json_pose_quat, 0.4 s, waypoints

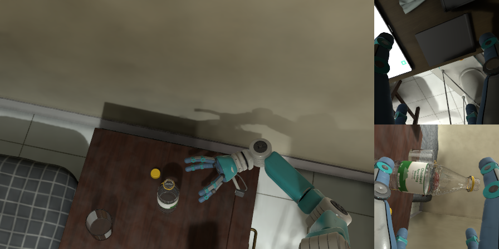R 229 -628 570, 98 17 -11, 20 -63 75, 126, tips 0 -73 123, 72 0 123, 0 72 123, -72 0 123. L 414 -60 726, 0 0 -100, 0 -100 0, 126, tips 0 73 123, 73 0 123, 0 -73 123, -73 0 123. Camera 445 -139 2088, -14 -40 -91, -97 22 5
{"right": {"position": [0.229, -0.628, 0.570], "rotation": [0.224, 0.647, 0.369, 0.628], "gripper": 0.126, "thumb": [0.000, -0.073, 0.123], "index": [0.072, 0.000, 0.123], "middle": [0.000, 0.072, 0.123], "ring": [-0.072, 0.000, 0.123]}, "left": {"position": [0.414, -0.060, 0.726], "rotation": [0.000, 1.000, 0.000, -0.001], "gripper": 0.126, "thumb": [0.000, 0.073, 0.123], "index": [0.073, 0.000, 0.123], "middle": [0.000, -0.073, 0.123], "ring": [-0.073, 0.000, 0.123]}}

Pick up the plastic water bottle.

{"right": {"position": [0.247, -0.626, 0.557], "rotation": [0.203, 0.646, 0.333, 0.657], "thumb": [0.000, -0.072, 0.124], "index": [0.071, 0.000, 0.124], "middle": [0.000, 0.071, 0.124], "ring": [-0.071, 0.000, 0.124]}}
